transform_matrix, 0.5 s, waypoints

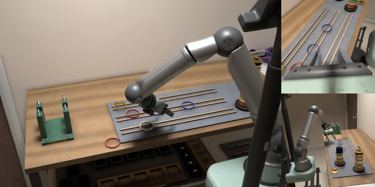R 357 298 82, 34 -62 -70, -87 -49 0, 72. Camera -667 688 856, 81 -23 -53, -29 -96 -2
matrix: 0.344 -0.873 0.345 0.357 -0.615 -0.487 -0.620 0.298 0.709 0.001 -0.705 0.082; gripper: 0.072

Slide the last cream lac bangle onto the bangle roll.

matrix: 0.400 -0.824 0.402 0.356 -0.584 -0.567 -0.581 0.373 0.707 -0.002 -0.708 0.070
